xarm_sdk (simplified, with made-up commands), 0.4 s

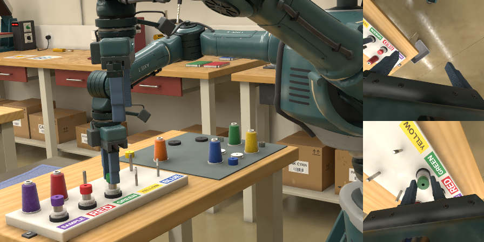R 514 -151 68, 0 0 -100, -45 89 0, 32. L 448 130 280, 0 0 -100, 0 100 0, 110. Base. Camera 339 1143 479, 1 -98 -22, -100 0 -5
right.set_servo_cartesian([514.3, -151.4, 67.5, -179.9, 0.2, -153.3])
right.set_gripper_position(249)
left.set_servo_cartesian([448.1, 129.6, 279.8, -180.0, 0.0, -180.0])
left.set_gripper_position(850)
base.move(0.0, 0.0, 0.0)

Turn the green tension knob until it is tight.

right.set_servo_cartesian([514.2, -152.1, 67.5, -180.0, 0.2, -177.8])
right.set_gripper_position(0)
left.set_servo_cartesian([448.0, 129.6, 279.8, -180.0, 0.0, -180.0])
